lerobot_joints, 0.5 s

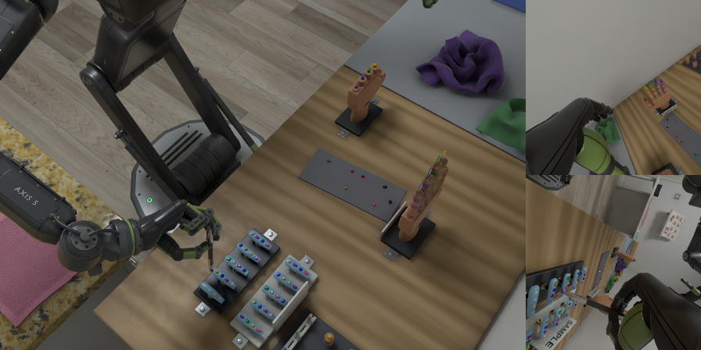R joints 43 77 -68 84 -19 52 -3, 486 -358 928, 84 36 -42, -44 89 -11, 1, tips 17 39 107, 18 56 110, 4 55 115, -10 43 56, -22 42 51. L joints 103 31 -73 98 70 -97 64, 522 94 1201, 0 0 -100, -100 0 0, 96, tips 15 12 123, 21 -106 124, 4 -106 125, -13 -107 122, -28 -104 102. Torso joints 460. Base. Camera 834 -586 1757, -38 40 -84, 77 64 -4
{"right_j1.pos": 43.0, "right_j2.pos": 77.2, "right_j3.pos": -67.5, "right_j4.pos": 83.9, "right_j5.pos": -19.0, "right_j6.pos": 52.1, "right_j7.pos": -3.4, "right_grip.pos": 1, "right_thumb_x.pos": 17.0, "right_thumb_y.pos": 39.2, "right_thumb_z.pos": 107.2, "right_index_x.pos": 18.3, "right_index_y.pos": 55.6, "right_index_z.pos": 110.1, "right_middle_x.pos": 4.0, "right_middle_y.pos": 55.2, "right_middle_z.pos": 115.1, "right_ring_x.pos": -10.1, "right_ring_y.pos": 42.6, "right_ring_z.pos": 56.3, "right_little_x.pos": -21.8, "right_little_y.pos": 42.0, "right_little_z.pos": 51.2, "left_j1.pos": 102.9, "left_j2.pos": 30.5, "left_j3.pos": -73.1, "left_j4.pos": 98.4, "left_j5.pos": 70.0, "left_j6.pos": -96.8, "left_j7.pos": 63.7, "left_grip.pos": 100, "left_thumb_x.pos": 15.1, "left_thumb_y.pos": 12.0, "left_thumb_z.pos": 123.1, "left_index_x.pos": 21.1, "left_index_y.pos": -105.7, "left_index_z.pos": 124.2, "left_middle_x.pos": 4.0, "left_middle_y.pos": -106.2, "left_middle_z.pos": 125.3, "left_ring_x.pos": -12.5, "left_ring_y.pos": -106.9, "left_ring_z.pos": 121.5, "left_little_x.pos": -28.1, "left_little_y.pos": -104.4, "left_little_z.pos": 102.2, "t1.pos": 460.4, "forward.pos": 0.0, "left.pos": 0.0, "turn_left.pos": 0.0}

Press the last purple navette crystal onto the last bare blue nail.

{"right_j1.pos": 41.7, "right_j2.pos": 75.5, "right_j3.pos": -67.2, "right_j4.pos": 76.8, "right_j5.pos": -17.9, "right_j6.pos": 57.0, "right_j7.pos": -6.8, "right_grip.pos": 1, "right_thumb_x.pos": 19.7, "right_thumb_y.pos": 55.7, "right_thumb_z.pos": 93.6, "right_index_x.pos": 23.8, "right_index_y.pos": 34.2, "right_index_z.pos": 92.5, "right_middle_x.pos": 4.6, "right_middle_y.pos": 49.7, "right_middle_z.pos": 111.7, "right_ring_x.pos": -10.2, "right_ring_y.pos": 42.7, "right_ring_z.pos": 56.1, "right_little_x.pos": -21.4, "right_little_y.pos": 42.1, "right_little_z.pos": 51.3, "left_j1.pos": 102.9, "left_j2.pos": 30.6, "left_j3.pos": -73.1, "left_j4.pos": 98.5, "left_j5.pos": 70.1, "left_j6.pos": -96.8, "left_j7.pos": 63.7, "left_grip.pos": 100, "left_thumb_x.pos": 15.1, "left_thumb_y.pos": 12.0, "left_thumb_z.pos": 123.1, "left_index_x.pos": 21.1, "left_index_y.pos": -105.7, "left_index_z.pos": 124.2, "left_middle_x.pos": 4.0, "left_middle_y.pos": -106.2, "left_middle_z.pos": 125.3, "left_ring_x.pos": -12.5, "left_ring_y.pos": -106.9, "left_ring_z.pos": 121.5, "left_little_x.pos": -28.1, "left_little_y.pos": -104.4, "left_little_z.pos": 102.2, "t1.pos": 460.4, "forward.pos": -0.1, "left.pos": 0.1, "turn_left.pos": 0.0}
